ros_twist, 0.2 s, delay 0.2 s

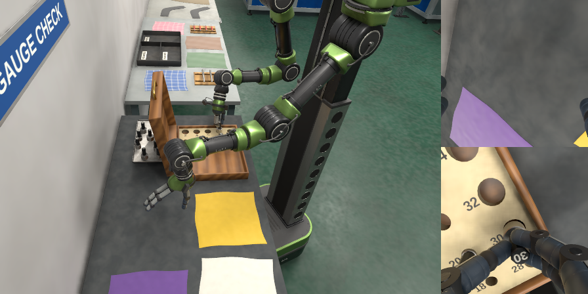R 313 -198 81, -10 -6 -99, -68 -72 11, 3, tips 0 -10 144, 12 5 146, -12 14 146. L 727 221 135, 48 0 -88, -88 0 -48, 126, tips 0 75 145, 12 -74 147, -12 -74 147. Base. Camera 919 875 1015, -38 -65 -66, -89 45 7

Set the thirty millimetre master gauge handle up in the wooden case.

right_twist: {linear: {x: -0.002, y: 0.004, z: -0.015}, angular: {x: 0.00, y: 0.00, z: 0.00}}
right_gripper: {position: 0.000}
right_thumb: {thumb_x: 0.000, thumb_y: 0.000, thumb_z: 0.000}
right_index: {index_x: 0.000, index_y: 0.000, index_z: 0.000}
right_middle: {middle_x: 0.000, middle_y: 0.000, middle_z: 0.000}
left_twist: {linear: {x: 0.000, y: 0.000, z: 0.000}, angular: {x: 0.00, y: 0.00, z: 0.00}}
left_gripper: {position: 0.126}
left_thumb: {thumb_x: 0.000, thumb_y: 0.000, thumb_z: 0.000}
left_index: {index_x: 0.000, index_y: 0.000, index_z: 0.000}
left_middle: {middle_x: 0.000, middle_y: 0.000, middle_z: 0.000}
cmd_vel: {linear: {x: 0.000, y: 0.000}, angular: {z: 0.00}}
